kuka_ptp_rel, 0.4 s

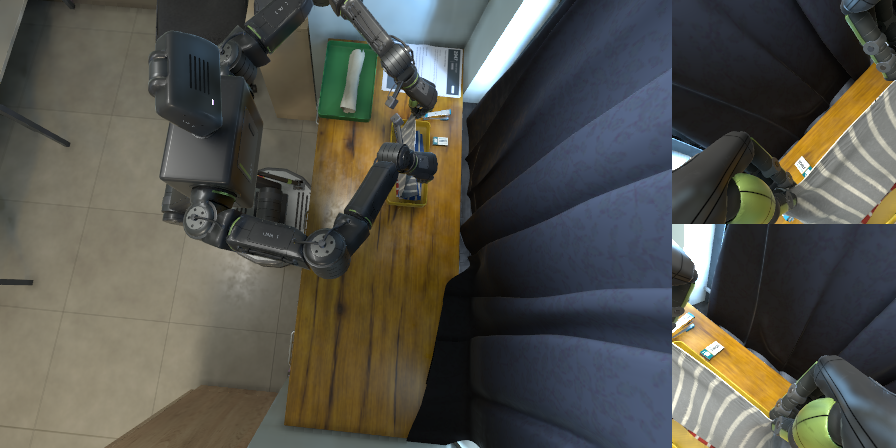R joints 108 15 -108 84 -104 57 -107, 578 24 963, -2 13 -99, 99 13 -1, 0, tips 14 42 124, 21 49 125, 3 52 127, -12 47 122, -27 49 109. L joints 109 47 -109 97 75 -55 44, 578 208 954, 1 3 -100, -98 21 0, 0, tips 14 -43 124, 21 -52 126, 4 -49 124, -13 -46 122, -28 -49 110. Torso joints 355. Base. Camera 367 -360 1922, -2 20 -98, 100 8 0

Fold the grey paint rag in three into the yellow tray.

R: PTP_REL {A1 0.64, A2 -1.30, A3 1.67, A4 -5.32, A5 3.63, A6 1.06, A7 -5.43}
L: PTP_REL {A1 2.10, A2 -2.47, A3 -0.14, A4 -5.19, A5 4.69, A6 -0.45, A7 -4.26}
